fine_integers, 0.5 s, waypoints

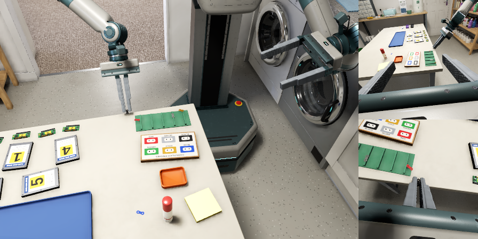R 476 -445 23, 61 6 -79, 10 -100 0, 8. L 579 7 232, 7 -95 -31, -100 -9 4, 128. Camera 1232 -356 736, -69 9 -72, 12 99 1
47641,-44516,2268,-29371,-1430,-9979,803,57878,714,23157,15238,-13510,10674,12800

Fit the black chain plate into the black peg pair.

50276,-41366,4906,-28169,-5348,-9564,545,57881,711,23156,15227,-13510,10690,12800
